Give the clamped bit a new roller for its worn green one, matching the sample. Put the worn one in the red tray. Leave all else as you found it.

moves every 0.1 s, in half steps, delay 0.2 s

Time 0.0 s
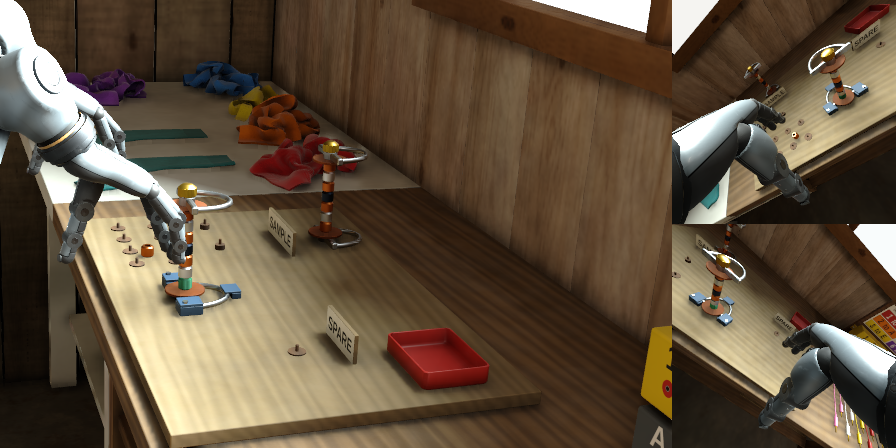C519 R445611553500600501592500539096t517487622i529606624m506607625r482607621e405614469 L413614639500600500408500462096t517513622i529394623m506393625r482393621e320616656

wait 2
Rr501490501
Rr504458495
Rr505437468
Rr504448448
Rr501476454
hold
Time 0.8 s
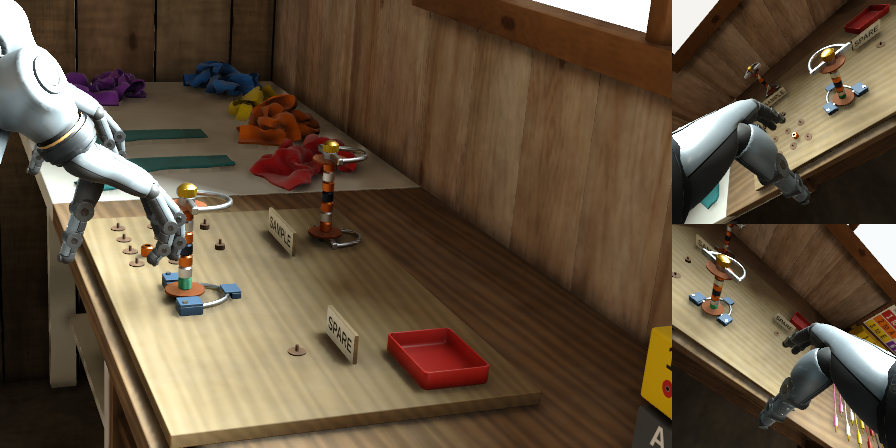C519 R445611553500600501592500539096t517487622i529606624m506607625r485578620e405614469 L413614639500600500408500462096t517513622i529394623m506393625r482393621e320616656

Rr500500492
hold
B505500500
B518500500
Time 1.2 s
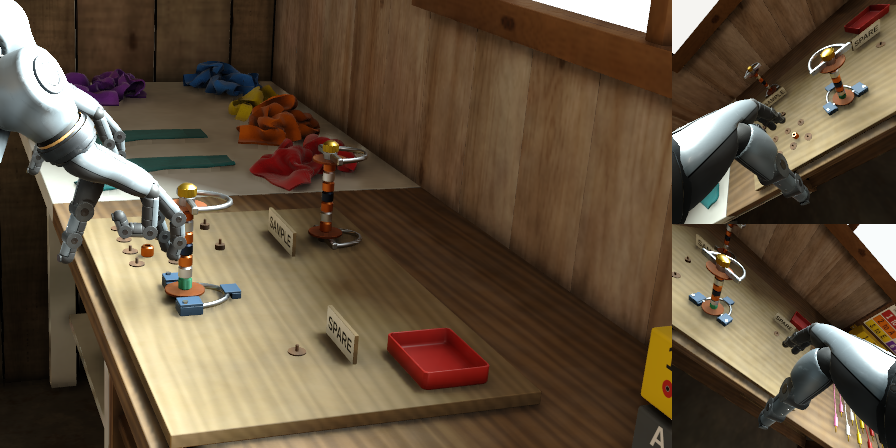C519 R445611553500600501592500539096t517487622i529606624m506607625r487540568e405614469 L413614639500600500408500462096t517513622i529394623m506393625r482393621e320616656

B534500500
B546500500
B551500500
B549500500
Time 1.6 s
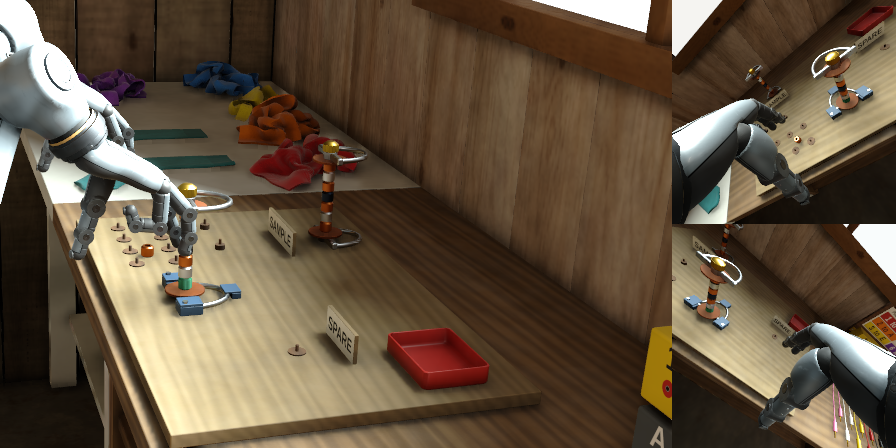C519 R451610555501600501592499539096t517487622i529606624m506607625r487540567e412614471 L418613642500600500408500462096t517513622i529394623m506393625r482393621e327616659

B540500500
B526500500
hold
hold
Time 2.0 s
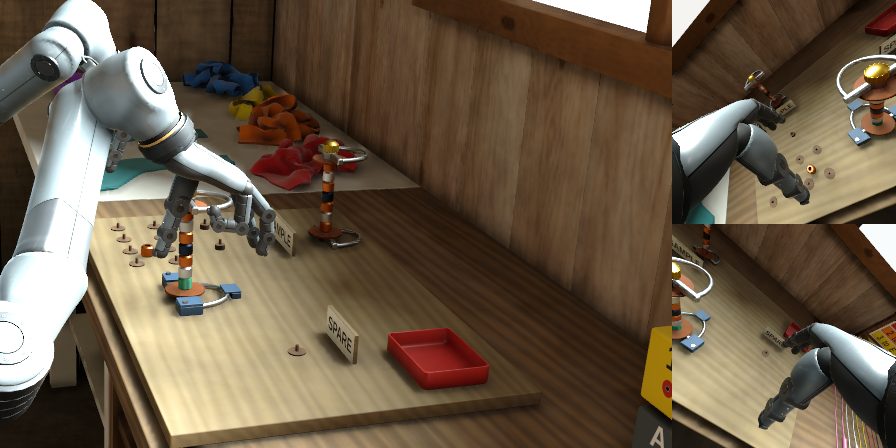C519 R472612564499600500592500539096t517487622i529606623m506607625r487540567e431614480 L440614651499600499408499462096t517513622i529394623m506393625r482393621e346616667

hold
hold
hold
R499498517500498500500t500501500i500499500m500499500 L491492508500502500500
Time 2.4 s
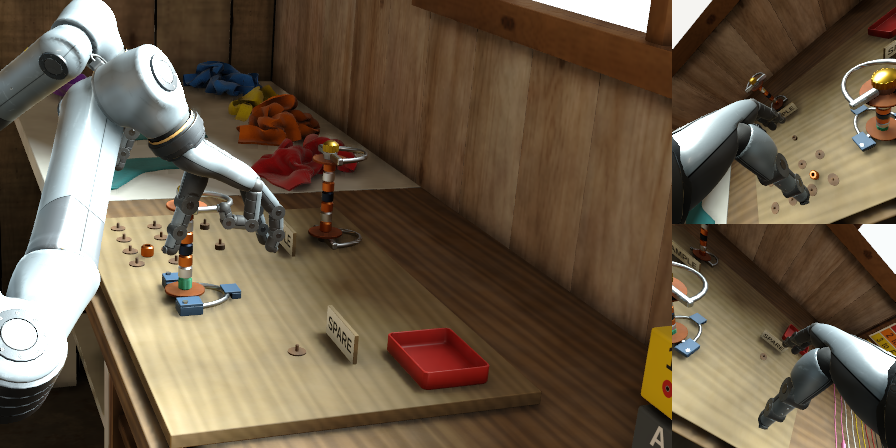C519 R473611565500600501592500539096t517487622i529606623m506607625r487540567e433614480 L441613651500600500407500462096t517513622i529394623m506393625r482393621e348616668

R488490534500494500500t500506502i499494501m500493500 L471476514500506500500
R476480555500492500500t500512502i499489501m500488500 L447460524500508500500
R470474576500490500500t500514502i499486501m500488500 L431448534500512500500
R470472587500486500500t500511500i499488500m500488500 L423442539500514500500e441472523
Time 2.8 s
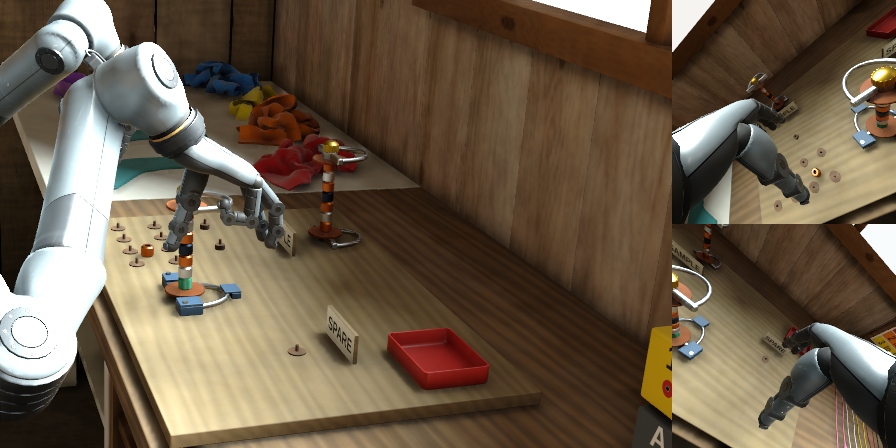C519 R472611568500600501591500540096t517488622i529603624m506605625r487540567e435613483 L438611652500600500407500464096t517513622i529394623m506393625r482393621e346616668

R469470593500486500500t500509499i499489500m500488500 L423440539500514500500e436462526
R466470592500486500500t500508499i499489500m500488500e544450567 L430446535500512500500e474500500
R464470593500484500500t500511500i499488500m500488500e550422549 L442462527500510500500e545558455
R469470590500486500500t500512500i499490500m500489500e544416548 L467494516499506503500e559566447
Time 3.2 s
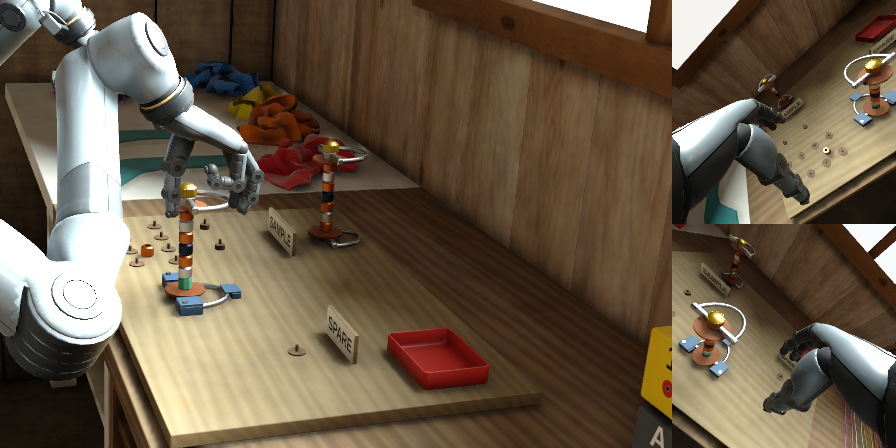C519 R466605586500600500587500548068t517504624i527587625m506589625r487540567e443610499 L423599660500600500404500473096t517513622i529394623m506393625r482393621e334612672

R472474586503488501500t500510500i500495500m500495500e528436560 L492520505499502506500e529540463
R473482578503488501500t500503500i500497500m500496500 L499520503e507516484
R476492563503490501500t500502500i500499500 L498508501
R485508536500494500500i500497500m500497500
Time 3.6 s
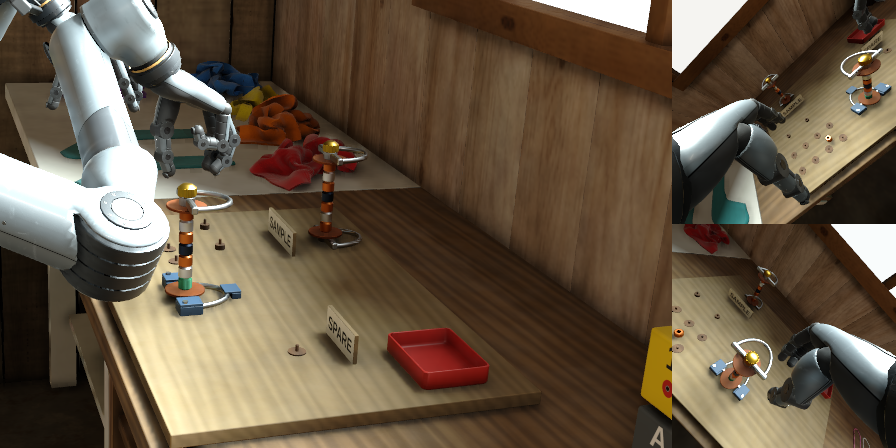C519 R458598606500600499582500557042t517517624i526575625m506576625r487540567e452594512 L415596664500600500402500478096t517513622i529394623m506393625r482393621e341622663

R495520510t500510499i500495499m500494499r500501498
R502518499t500502500i500499500m500499500r500501500
R503508498503500501500t500499500i500502500m500502500
Rr500500501
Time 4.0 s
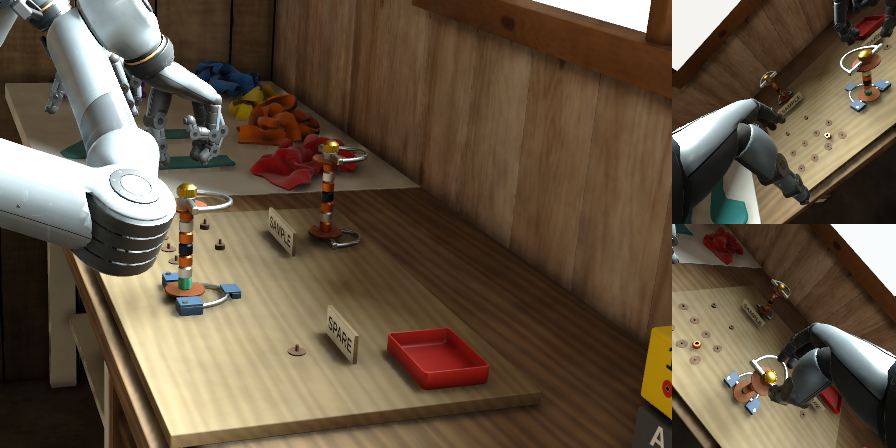C519 R455599615500600499579500561036t517520624i526572625m506572624r487540566e452593519 L414597664499600500403499478096t517513622i529394623m506393625r482393621e341623663

hold
hold
hold
hold
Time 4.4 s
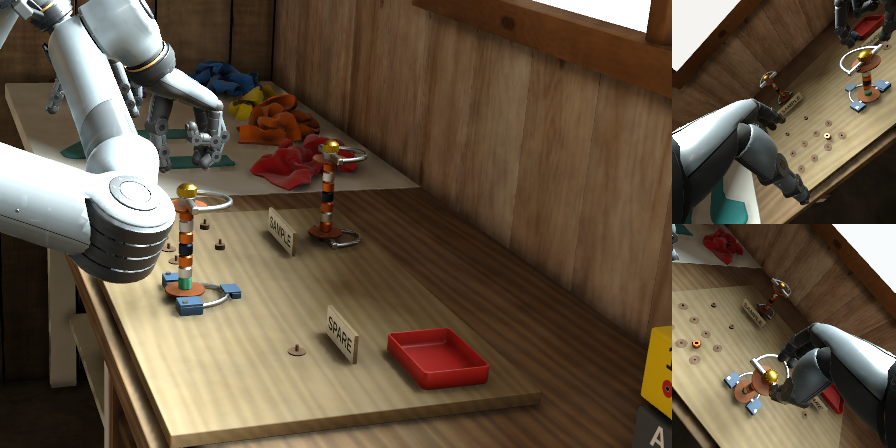C519 R455600614500600500579500561038t517520624i526574625m506574625r487541567e452593518 L415597664499600500403499478096t517513622i529394623m506393625r482393621e341623663

hold
R502520503t500504500i500497500m500497500
R505538504t500505500i500498500m500498500
R507540503t501515497i499493499m500493498r500500498
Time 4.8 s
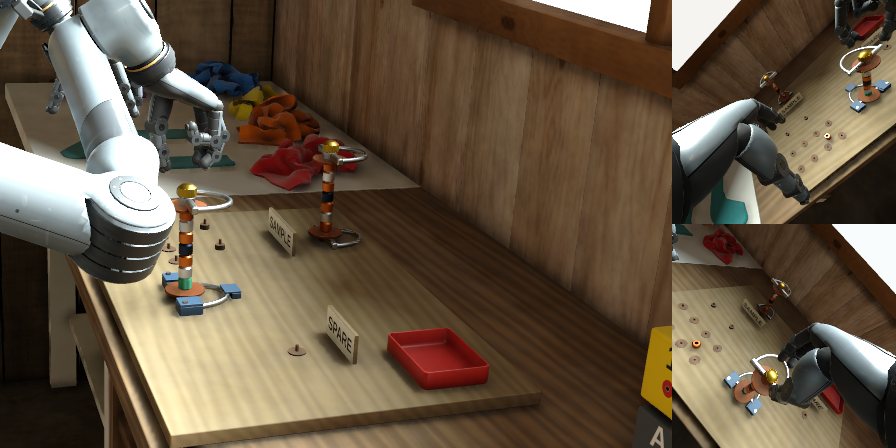C519 R455600614500600500579500561038t517519624i526574625m506574625r487541567e452593518 L415597664499600500403499478096t517513622i529394623m506393625r482393621e341623663

R503528501t500503500i500498500m500498500r500499500
R500518500t500498500
R499510498r500500501
R500504500i500501500
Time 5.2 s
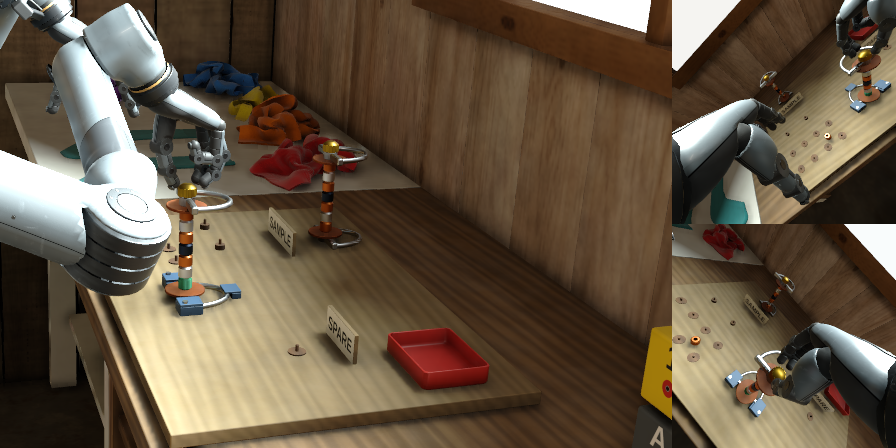C519 R456608615500600500579500561023t518529622i525569624m506569623r487540566e451597517 L415597664499600500403499478096t517513622i529394623m506393625r482393621e341623663

hold
R500500500
hold
Rt500502500i500498500m500497500
Rt500504500i500496500m500495500
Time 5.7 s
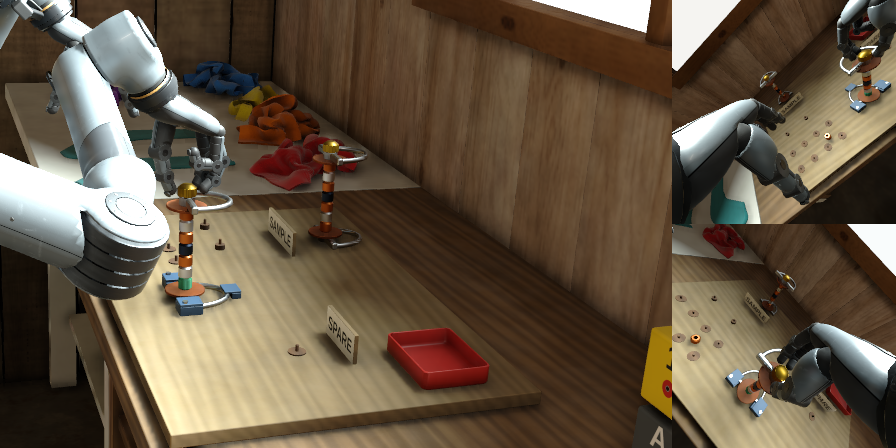C519 R456609615500600500579500561030t517524623i526570625m506570624r487540567e450597516 L415597664499600500403499478096t517513622i529394623m506393625r482393621e341623663

Ri500496500
Rt500503500i500496500m500495500
Rt500503500i500495500m500495500
Ri500501500m500495500
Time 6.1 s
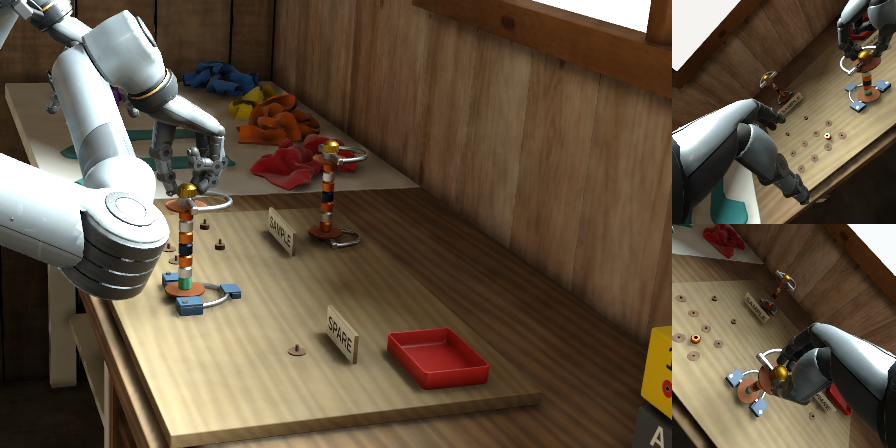C519 R456609615500600500579500561023t517527623i525567625m506566625r487540567e450597516 L415597664499600500403499478096t517513622i529394623m506393625r482393621e341623663

Rt500503499i500498499m500498499
Rt501515496i499493498m500493497r500500498
Rt502521493i499489497m500490495r500500497
Rt502519494
R499498498500498500500t502520494i499489497m500489496r500500497
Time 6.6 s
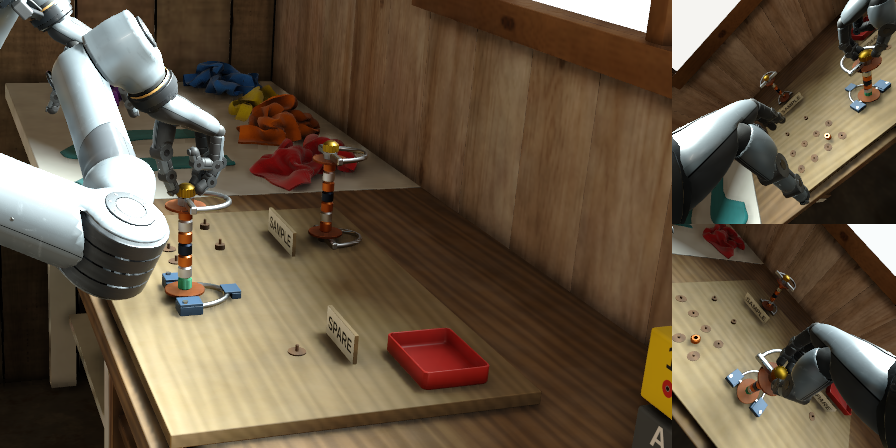C519 R456609615500600500579500561019t517529623i525565624m506563625r487540566e450597516 L415597664499600500403499478096t517513622i529394623m506393625r482393621e341623663

R499498498500492500500r500500497
R500500500500484500500t502521493i499488496m500489495r500500497
R500500500500470500500m500488495r500500497
R499500498500458500500t502522492r500500497
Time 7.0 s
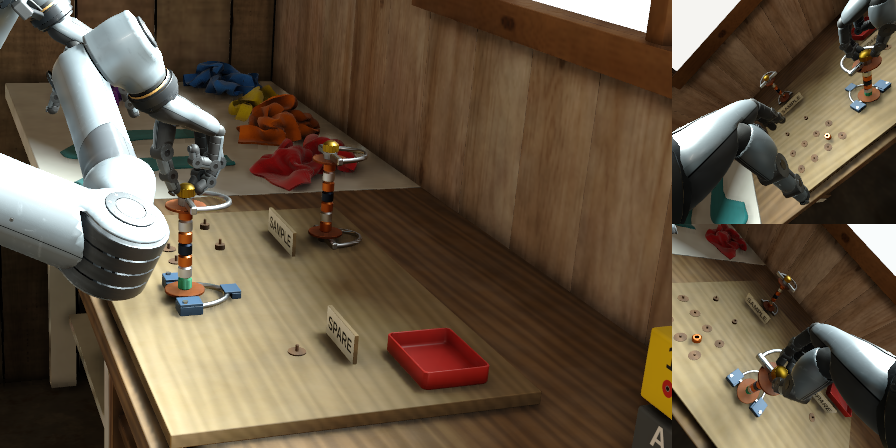C519 R456609615500600500577500563017t517530623i525564624m506563625r487540562e450597516 L415597664499600500403499478096t517513622i529394623m506393625r482393621e341623663

R499500498500450500500t501525490i499486495m500488494
R499500498500446500500t500527489i499484495m500487494r500501498
R497500499500440500500
R497500499500434500500t497526490r500501499
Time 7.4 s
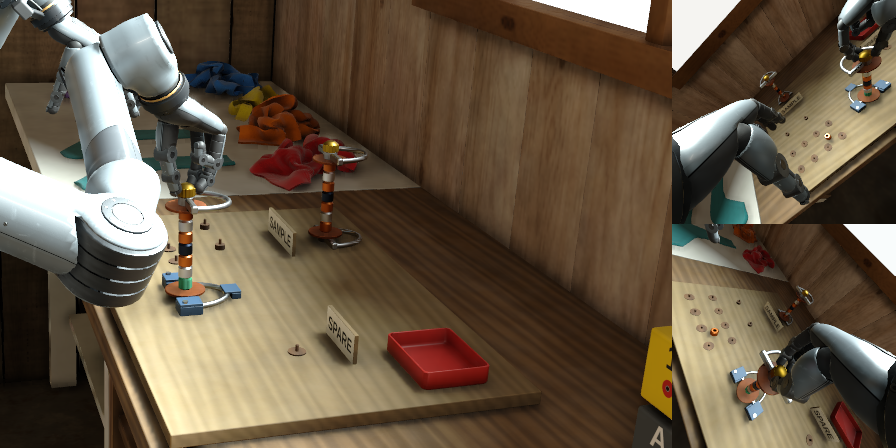C519 R456609615500600500561500579016t520530623i525565624m506561624r487540559e451597511 L415597664499600500403499478096t517513622i529394623m506393625r482393621e341623663

R499500498498422501500i499483494r500501499
R501502497498408501500
R502502499500404500500
R503502498500404500500t503526490i499485495m500485493r500501499
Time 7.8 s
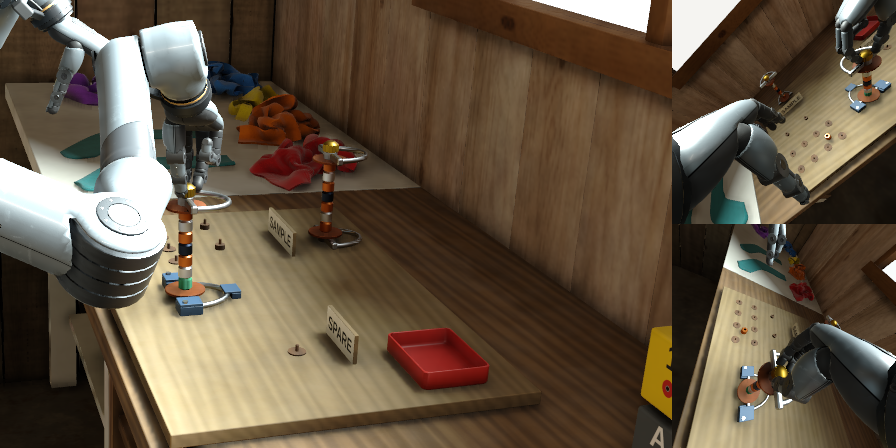C519 R456609615500600499510501599016t517531623i525564625m506563625r487542557e451595507 L415597664499600500403499478096t517513622i529394623m506393625r482393621e341623663

R503502498500404500500
R503502501500402500500
R502502499498402501500
R502502499498404501500
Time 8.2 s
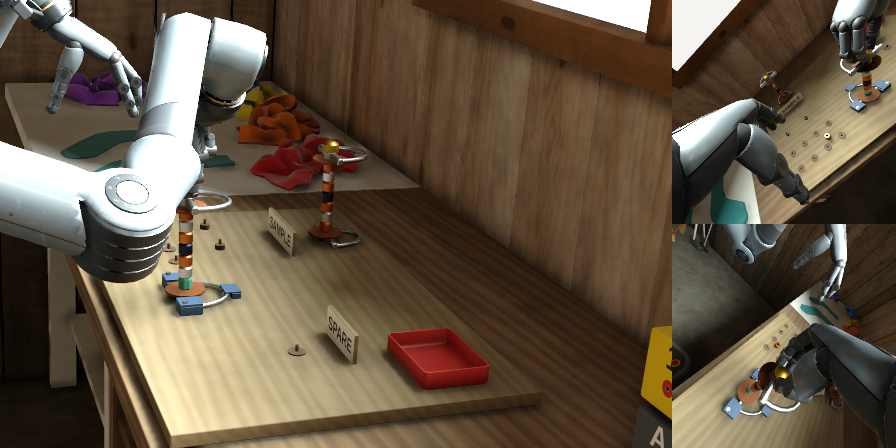C519 R456609615501600500442500582016t516531623i525564624m506563625r486543556e453591515 L415597664499600500403499478096t517513622i529394623m506393625r482393621e341623663

R500502500500404500500e496434580
R500502500500406500500e494408570
R502502499500422500500e489418561
R502500499500442500500t505527489m500485493e485444545
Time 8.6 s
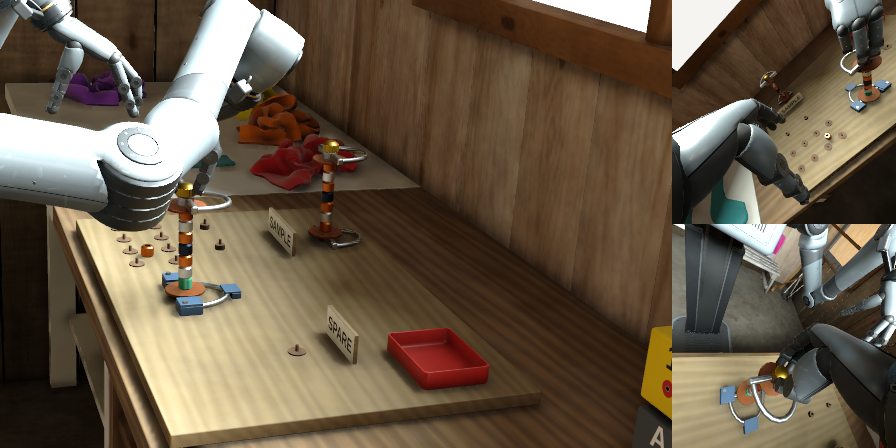C519 R456609615500600500403500522016t516531623i525564624m506563625r486543556e452581532 L415597664499600500403499478096t517513622i529394623m506393625r482393621e341623663

R502500499500468500500
hold
hold
Rt503521493i499489497m500489495e502492499
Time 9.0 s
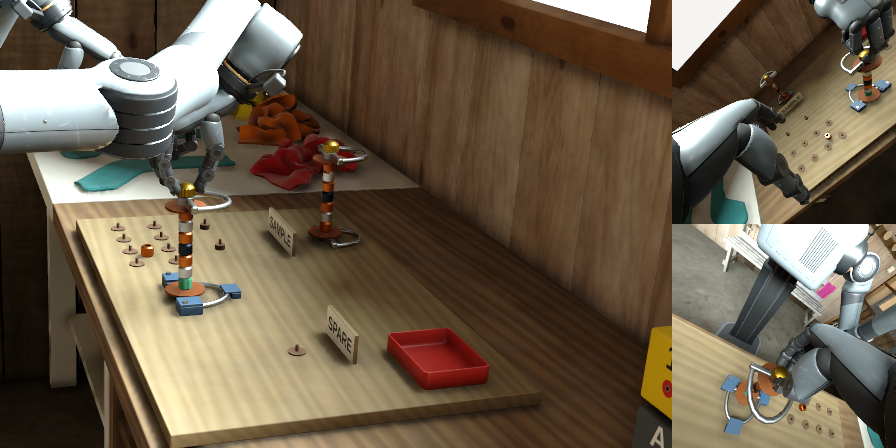C519 R456609615499600500402499478016t516531623i525564624m506563625r486543556e450568542 L414597664499600500403499478096t517513622i529394623m506393625r482393621e341623663

Rt501507498i500496499m500496498
R502502499499506498500t500499500i500501500m500501500e504490495
R502502499499514498500t500499500i500501500m500501500e506486487 Le494496499
R502500499502526499500t500499500i500502500m500502500
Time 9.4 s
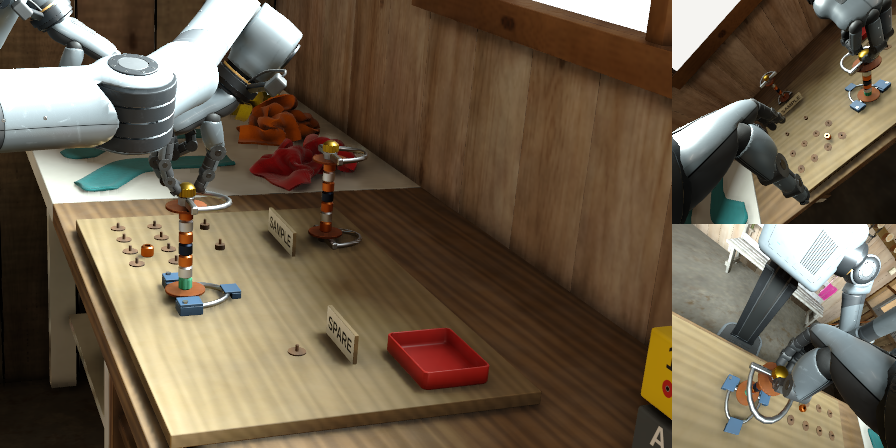C519 R456609615500600500402500478017t517530623i525564625m506563625r486543556e450567543 L415597664499600500403499478096t517513622i529394623m506393625r482393621e341623663

R502498499502544499500t500499500i500502500m500502500
R500498500500570500500t500497500i500504500m500504500
R499496498500594500500
R498496497501606502500i500501500r500500501
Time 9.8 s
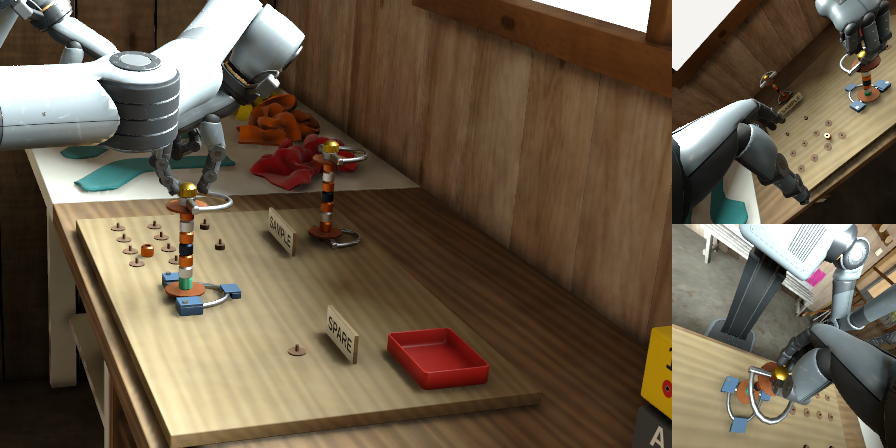C519 R457609615501600500400501498022t516528623i525566625m506566625r486543556e452566537 L415597664499600500403499478096t517513622i529394623m506393625r482393621e341623663

R498496497503608501500m500501500r500499505
R496498498502606499500t501499500e505474402
R496500500502604499500r500499505
R497498502503598501500r500499505
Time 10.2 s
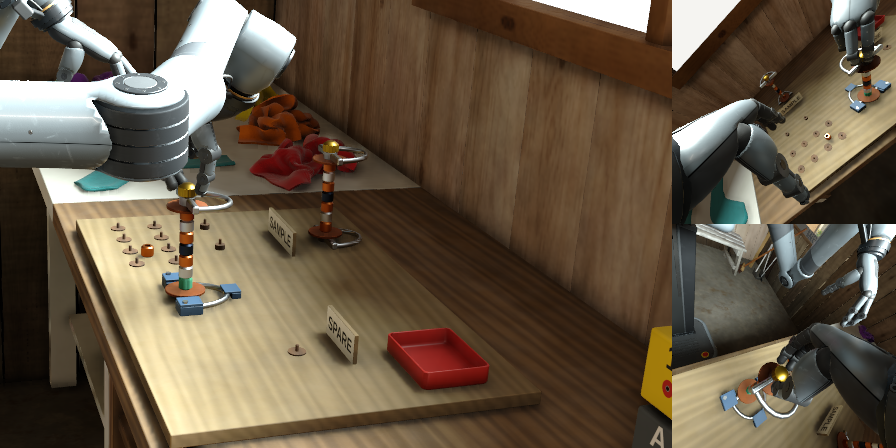C519 R457608615501600499425501566027t516525623i526569625m506569625r486543558e456567516 L415597664499600500403499478096t517513622i529394623m506393625r482393621e341623663

R496498500503592501500r500499505
R497498499502590499500r500499504e492460472
R497500499502588499500
R497500502500590500500e500482507
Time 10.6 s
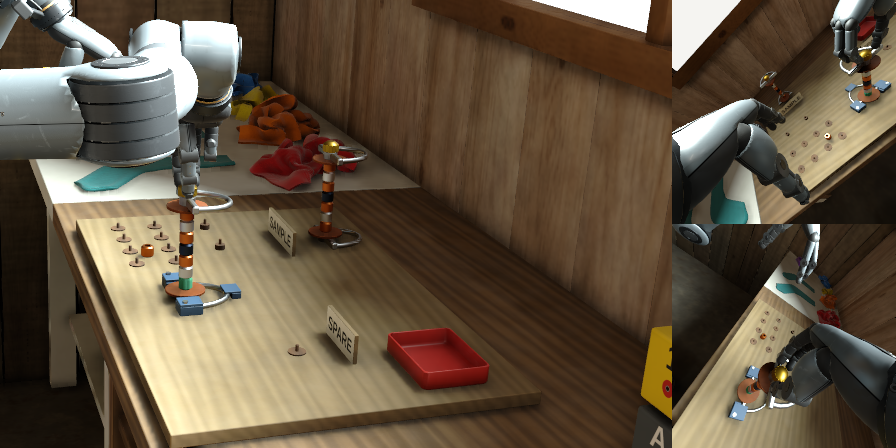C519 R456608615500600499490501599028t517525623i525569625m506569625r487541565e455559501 L415597664499600500403499478096t517513622i529394623m506393625r482393621e341623663

R497500502500596500500
R499498503500604500500
R502500503500608500500i500501500e504492573
R502500503499608498500
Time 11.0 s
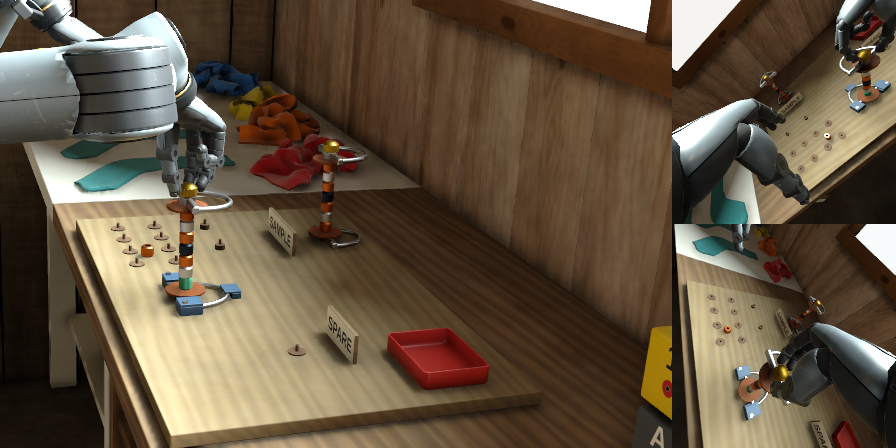C519 R456608615500600499555501584028t517525623i525569625m506569625r487540567e455555503 L415597664499600500403499478096t517513622i529394623m506393625r482393621e341623663

R501498502499608498500e492492597
R501500502499606498500e484488598
R501500502497606499500e470462599
R500502500497606502500i500499500e453432598
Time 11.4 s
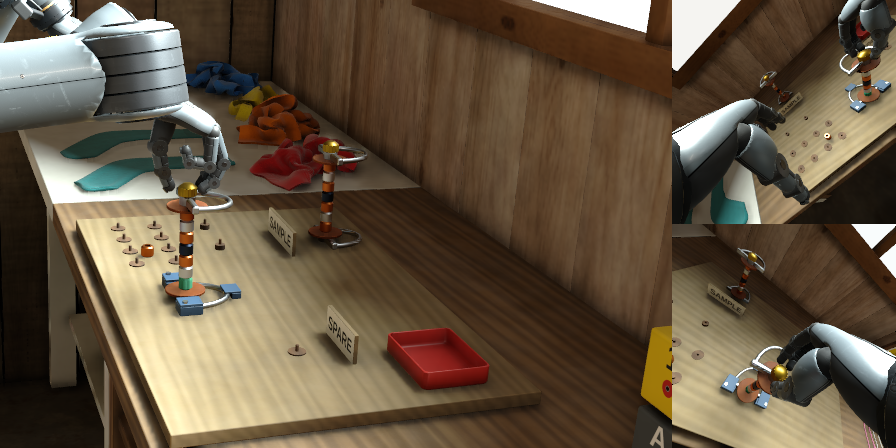C519 R456608615499600500598500519029t517525623i526570625m506569625r487540567e455553521 L415597664499600500403499478096t517513622i529394623m506393625r482393621e341623663

R500500500498608501500e437418596
R500500500497602499500e432432590
R499500503499584498500e437452573
R501502502500558500500e452472551
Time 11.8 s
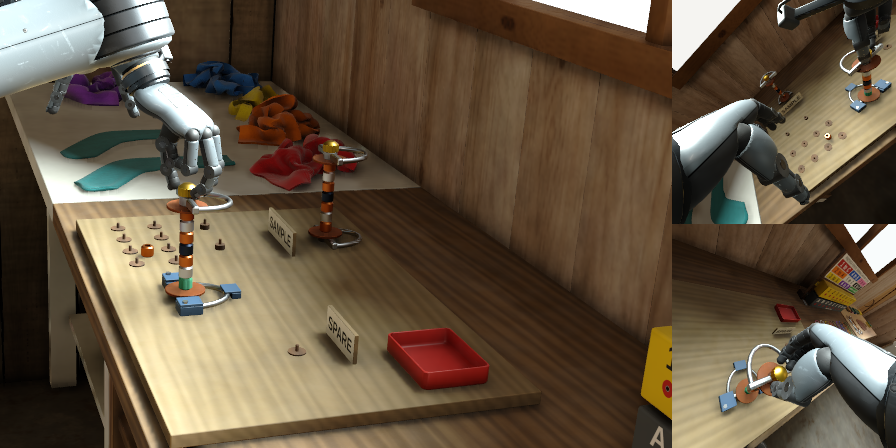C519 R457609615499600500582501443028t517525623i526569625m506569625r487540567e446541541 L415597664499600500403499478096t517513622i529394623m506393625r482393621e341623663

R502500499500528500500
R501498497500508500500
hold
hold
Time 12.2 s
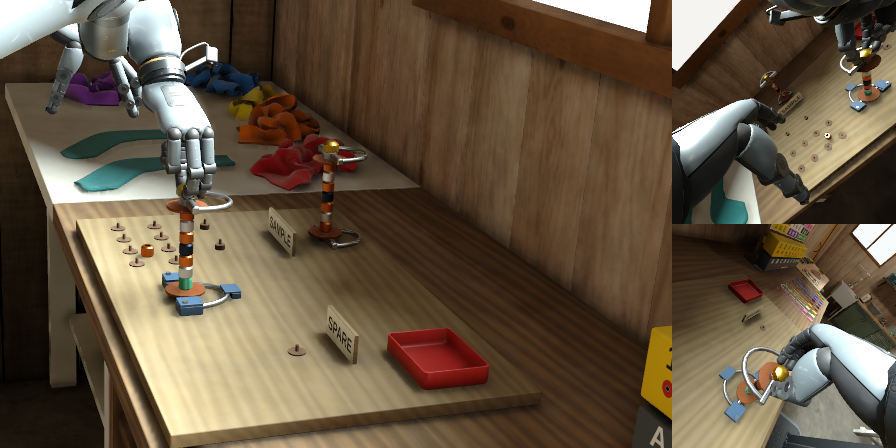C519 R457609616500600500549500413028t517525623i525569625m506569625r487540567e435534552 L414598664499600500403499478096t517513622i529394623m506393625r482393621e341623663

R500500500500496500500t500502501i500496500m500495500e494490501
R500498500500494500500t500503501i500495500m500494500e490486504
R497498499498490501500t500504500i500495500m500494500e491486501
R497498499500484500500t500505500i500495500m500494500e492484498
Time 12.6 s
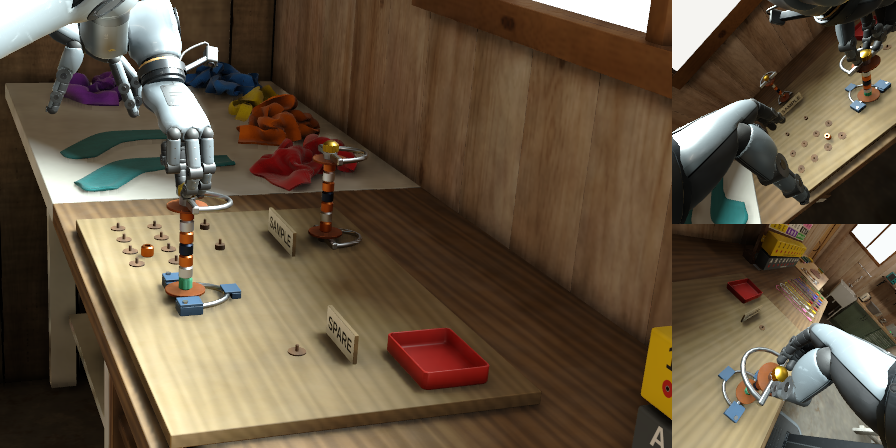C519 R457609616500600500549500413027t517525623i525568625m506568625r487540567e435534552 L415597664499600500403499478096t517513622i529394623m506393625r482393621e341623663

R499500498500468500500t500502499i500499499m500499499
R500500500500450500500t500506499i500497499m500497499r500500499
R499500498501426502500t500511497i500495498m500496498r500500497
R499500498501406502500t500513496i499493498m500495497
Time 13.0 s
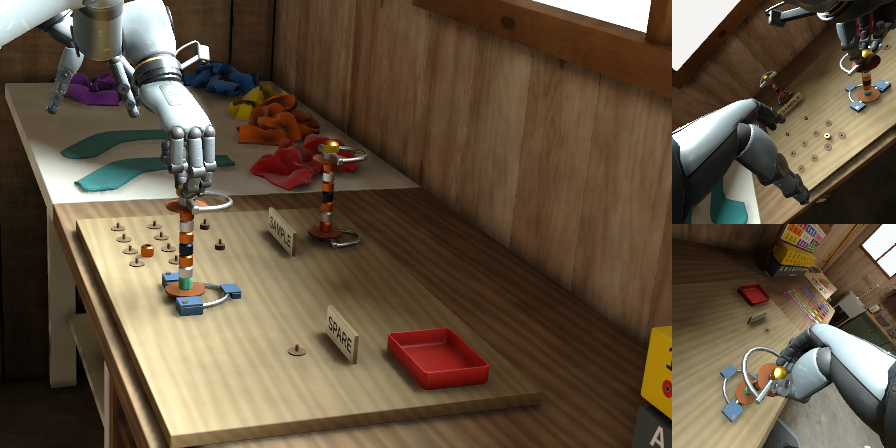C519 R456609615500600500561500421020t517527624i525564625m506563625r487540567e434530551 L415597664499600500403499478096t517513622i529394623m506393625r482393621e341623663

R496500498503396501500r500500497
R496500498503394501500t500512497i499492498m500494498r500500497
R498500497501396502500r500500497
R499500498501396502500r500500497e526502406
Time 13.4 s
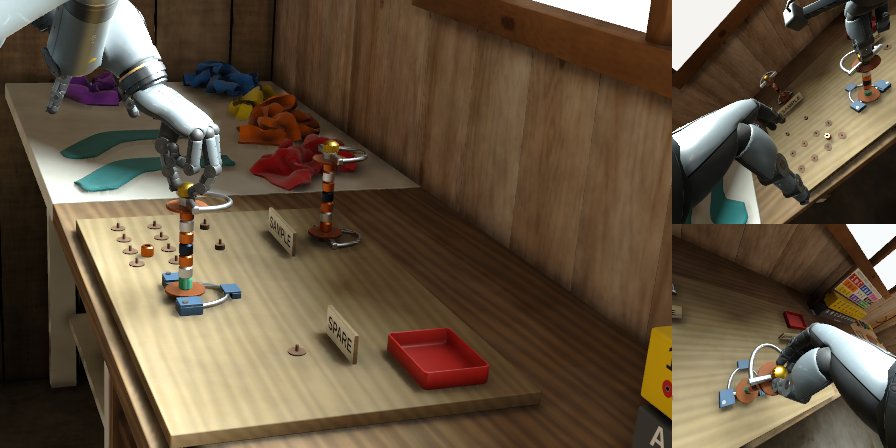C519 R456609616500600499593500465018t517529623i525564624m506562624r487540564e438525538 L415597664499600500403499478096t517513622i529394623m506393625r482393621e341623663

R499500498503394501500
R498502497503396501500t501513497r500501497e518516416
R498502497501400502500
R499502498501404502500
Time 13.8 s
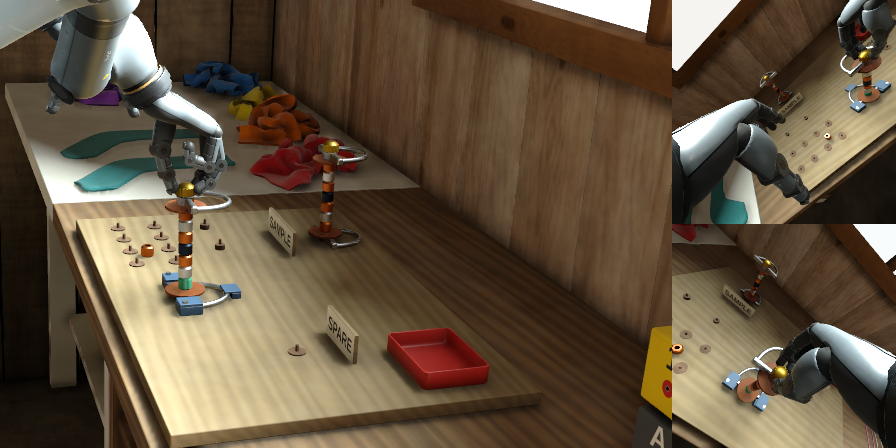C519 R456609615500600499587500550018t517529623i525564625m506562625r487541560e444526518 L415597664499600500403499478096t517513622i529394623m506393625r482393621e341623663

R499502498501416502500t501511497r500501498
R501502497501430502500
R500502500501438502500e514526491
R500502500500436500500e532568487
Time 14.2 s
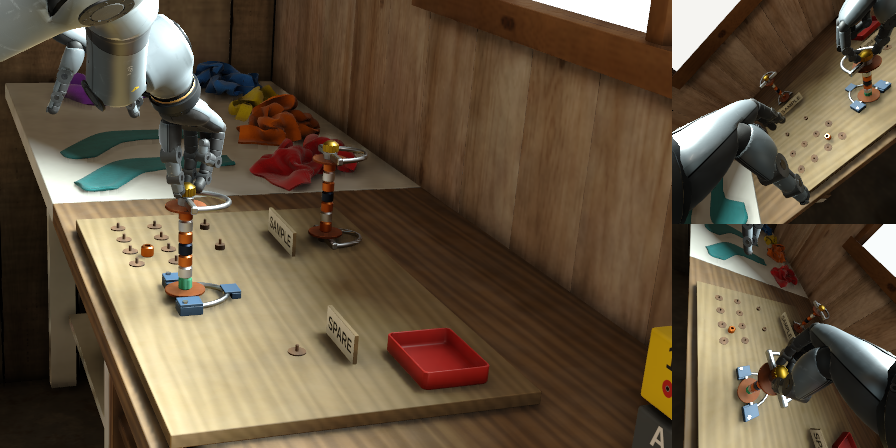C519 R456609615501600499533500594018t517530623i525564625m506563625r487542557e446528507 L415597664499600500403499478096t517513622i529394623m506393625r482393621e341623663

R502502499500430500500e544606487
R503502498500424500500e541616505
R503502498498414501500
R503502501498404501500
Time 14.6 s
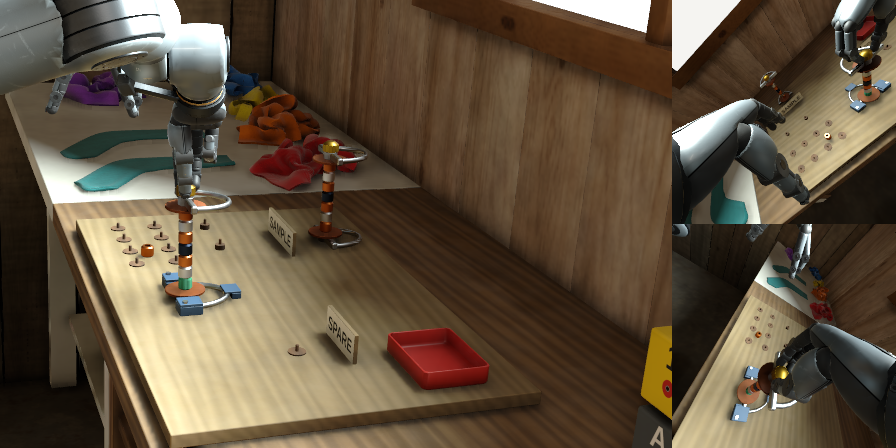C519 R456609615501600500485500599018t517529624i525564625m506562625r486542556e452541505 L415597664499600500403499478096t517513622i529394623m506393625r482393621e341623663

R501502502500396500500
R503502501500394500500e497536596
R503502501500394500500
R503500501499396498500e476504612
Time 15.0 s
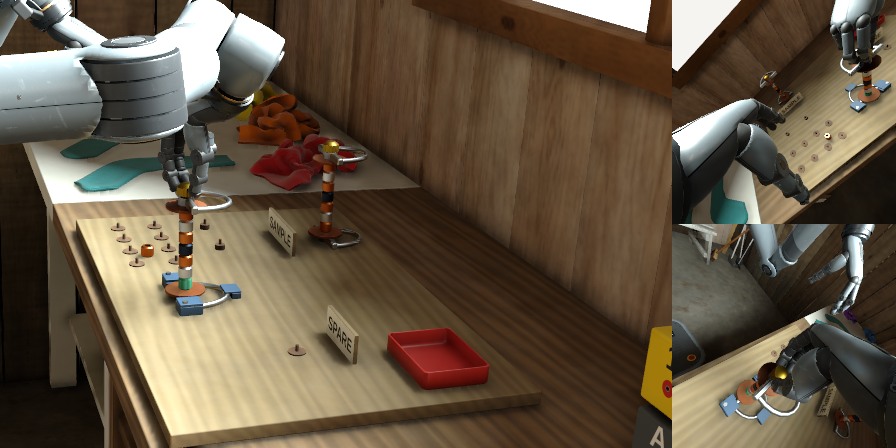C519 R456609615500600500425500566018t517529624i525564625m506562625r486542556e456558516 L415597664499600500403499478096t517513622i529394623m506393625r482393621e341623663

R503500501499410498500
R501500502499428498500
R500500500499456498500e480492548
R502500499
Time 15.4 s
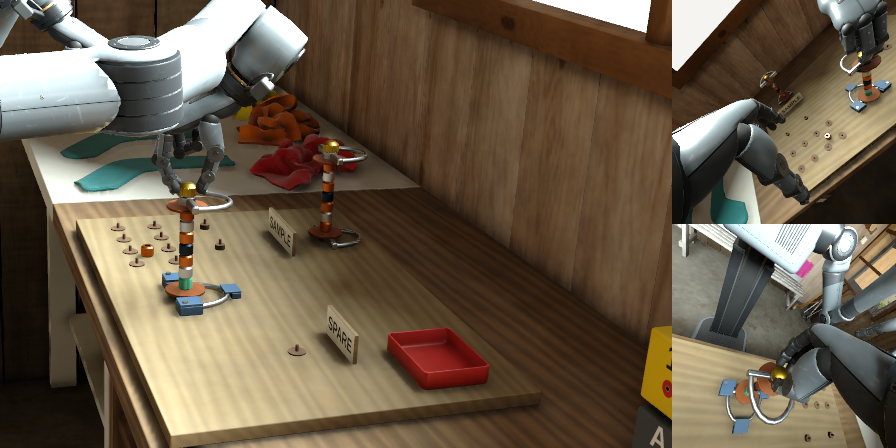C519 R457609615499600501400499497018t517529624i525564625m506562625r486542556e452561537 L415597664499600500403499478096t517513622i529394623m506393625r482393621e341623663

hold
R502500499499500498500
hold
Rt500511497i499493498m500495498r500501500
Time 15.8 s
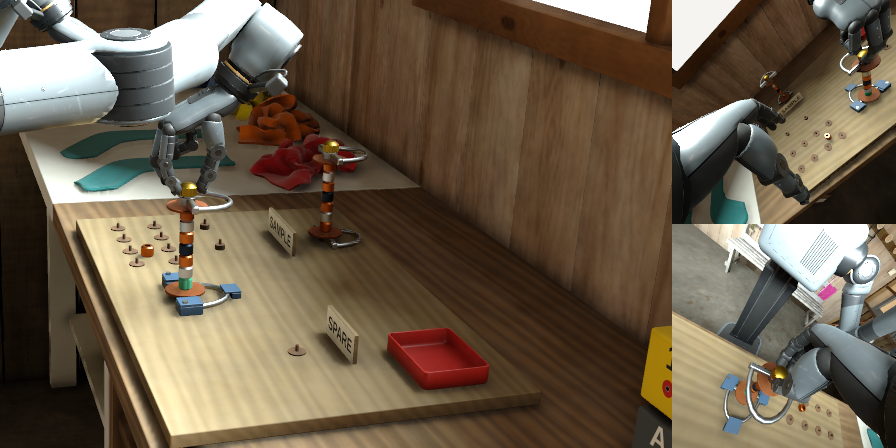C519 R456609615499600500402499478018t517529624i525564625m506562625r486542556e449560543 L415597664499600500403499478096t517513622i529394623m506393625r482393621e341623663

R502500499499502498500t500505499i500497499m500498499
R502500499500506500500t500499500i500501500m500501500r500499500
R502500499500520500500r500499500
R502500499500536500500t500498500i500501500m500501500
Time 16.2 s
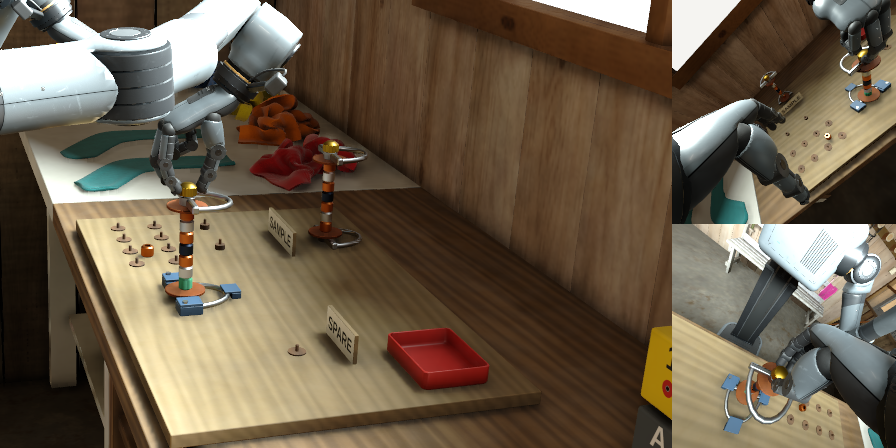C519 R457609615500600500402500478018t517529624i525564625m506562625r486543556e449560543 L415597664499600500403499478096t517513622i529394623m506393625r482393621e341623663

R501498497502562499500t500498500i500502500m500502500
R499496498502588499500t500496500i500504500m500503500e529490406
R499496498500604500500
R498498497500608500500t500498500i500502500m500504500r500500502e513468393
